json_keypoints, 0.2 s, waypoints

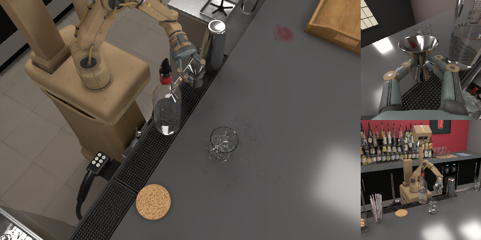R 418 107 106, 80 -57 -19, -60 -78 -16, 17, tips 0 -15 122, 10 16 123, -10 16 123. Camera 616 -349 797, -21 39 -90, 86 51 2
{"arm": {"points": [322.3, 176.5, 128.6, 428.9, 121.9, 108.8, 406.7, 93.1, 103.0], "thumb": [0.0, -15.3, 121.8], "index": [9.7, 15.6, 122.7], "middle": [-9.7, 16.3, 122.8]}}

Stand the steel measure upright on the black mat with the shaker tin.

{"arm": {"points": [302.6, 176.8, 56.2, 405.7, 116.2, 41.2, 392.6, 98.1, 41.2], "thumb": [0.0, -8.4, 119.5], "index": [9.7, 10.1, 121.1], "middle": [-9.7, 10.4, 121.2]}}
